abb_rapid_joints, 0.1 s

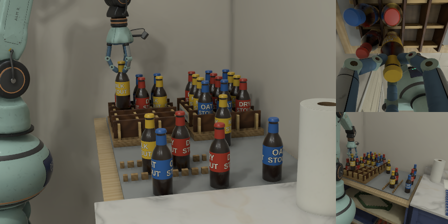R joints -28 5 111 -2 60 150, 364 185 240, 0 0 -100, -51 -86 0, 19, tips 0 -17 146, 16 9 146, -15 9 146. Torso joints 317. Base. Camera 226 -1505 511, 17 95 -25, 98 -18 -3
MoveAbsJ [-27.6,5.0,110.5,-2.4,60.3,149.5], vmax, fine, tool0;
g_MoveTo 19.0;
Set_thumb [0.0,-16.8,145.8];
Set_index [16.0,9.2,145.9];
Set_middle [-14.7,9.0,145.6];
Set_torso [316.6];
Set_base [0.0,0.0,0.0];

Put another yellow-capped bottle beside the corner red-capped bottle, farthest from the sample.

MoveAbsJ [-27.4,6.7,113.1,-2.5,55.9,149.5], vmax, fine, tool0;
g_MoveTo 24.5;
Set_thumb [0.0,14.1,125.8];
Set_index [-20.9,-12.3,114.5];
Set_middle [19.6,-11.2,115.6];
Set_base [0.0,-0.2,0.0];
